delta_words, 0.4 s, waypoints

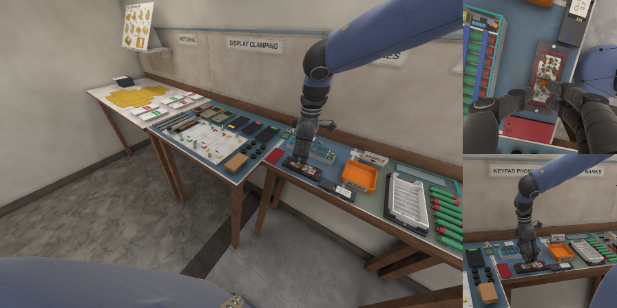R 280 415 470, 8 99 -8, -47 -3 -88, 20, tips 0 -22 177, 15 21 178, -15 21 178. Camera 471, 0 65 76, 100 0 0

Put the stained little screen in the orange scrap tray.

R left 1 down 6 near 7 tipnear 1 ccw 5 open 1t500499500i500500500m500500501
